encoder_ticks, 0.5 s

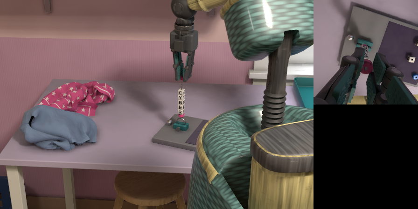R joints 145 16 36 95 -35 -66 82, 743 -68 222, 1 0 -100, -66 -75 0, 15. Torso joints 433. Camera -774 502 870, 86 -27 -43, -30 -95 -1
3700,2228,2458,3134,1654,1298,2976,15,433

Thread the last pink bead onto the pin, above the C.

3700,2224,2458,3140,1655,1304,2980,11,433
